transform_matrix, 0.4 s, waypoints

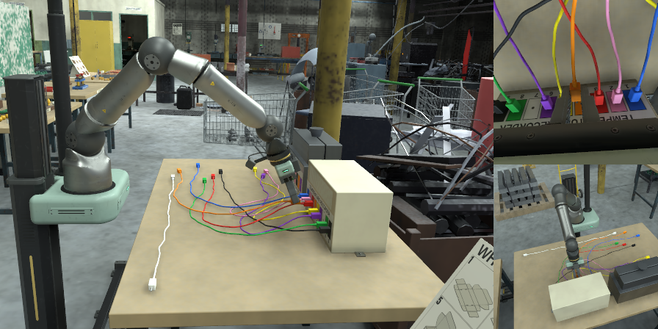R 674 -162 88, 38 -1 -92, 3 100 0, 14. Base. Camera 408 -1395 533, 9 96 -27, 100 -9 3
matrix: -0.924 0.026 0.381 0.674 0.023 1.000 -0.010 -0.162 -0.381 -0.001 -0.925 0.088; gripper: 0.014
base: 0.000 0.000 0.000

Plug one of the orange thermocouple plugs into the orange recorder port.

matrix: -0.922 -0.002 0.386 0.693 -0.002 1.000 0.000 -0.156 -0.386 -0.001 -0.922 0.067; gripper: 0.000
